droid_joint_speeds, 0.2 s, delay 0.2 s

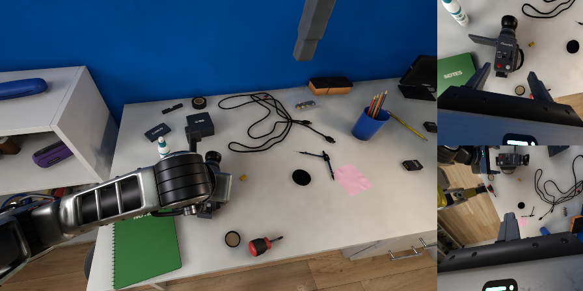R joints 142 25 -119 98 -45 84 141, 391 -93 431, 0 0 -100, 99 14 0, 0. L joints 33 22 -65 130 -163 107 67, 345 40 144, 46 -8 -89, -13 -99 2, 77. Torso joints 429. Base. Head 3 50. Camera 117 4 558, 64 3 -77, 5 -100 0

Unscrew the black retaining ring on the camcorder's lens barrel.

[0.00, 0.00, 0.00, 0.00, 0.00, 0.00, 0.00, 1.00, 0.00, 0.00, 0.01, -0.01, 0.00, -0.01, -0.01, 0.30, 0.000, 0.000, 0.000, 0.00, 0.00, 0.00]
